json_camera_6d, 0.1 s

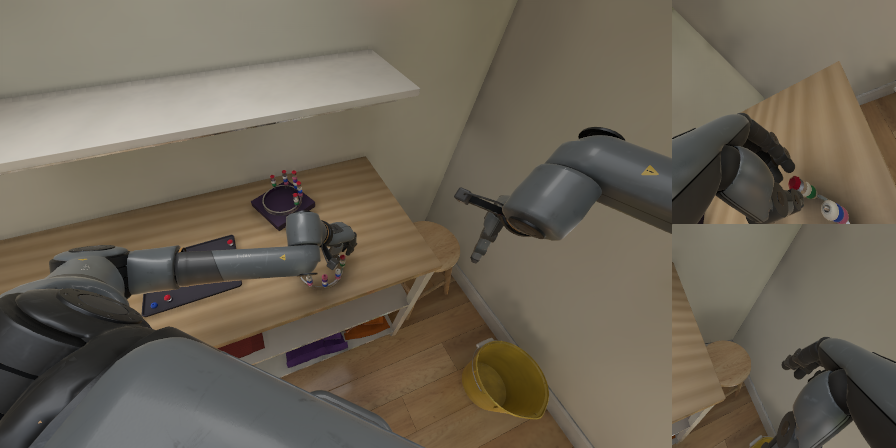R 306 25 526, 0 63 78, 61 -62 50, 96, tips 17 -13 122, 29 106 123, 6 107 125, -18 107 121. L 17 85 744, -1 62 79, -73 54 -43, 19, tips 19 -27 124, 25 -65 125, 6 -62 123, -13 -42 58. Camera 1500, 0 -63 -78
{"right": {"position": [0.306, 0.025, 0.526], "rotation": [-0.793, -0.477, 0.379, 0.609, -0.618, 0.497], "gripper": 0.096, "thumb": [0.017, -0.013, 0.122], "index": [0.029, 0.106, 0.123], "middle": [0.006, 0.107, 0.125], "ring": [-0.018, 0.107, 0.121]}, "left": {"position": [0.017, 0.085, 0.744], "rotation": [0.688, 0.573, -0.445, -0.725, 0.538, -0.430], "gripper": 0.019, "thumb": [0.019, -0.027, 0.124], "index": [0.025, -0.065, 0.125], "middle": [0.006, -0.062, 0.123], "ring": [-0.013, -0.042, 0.058]}}

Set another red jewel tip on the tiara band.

{"right": {"position": [0.306, 0.026, 0.526], "rotation": [-0.793, -0.477, 0.379, 0.609, -0.618, 0.497], "gripper": 0.096, "thumb": [0.017, -0.013, 0.122], "index": [0.029, 0.106, 0.124], "middle": [0.006, 0.107, 0.125], "ring": [-0.018, 0.107, 0.121]}, "left": {"position": [-0.012, 0.076, 0.723], "rotation": [0.688, 0.572, -0.446, -0.726, 0.536, -0.431], "gripper": 0.023, "thumb": [0.017, -0.027, 0.124], "index": [0.026, -0.066, 0.125], "middle": [0.006, -0.065, 0.124], "ring": [-0.013, -0.041, 0.063]}}
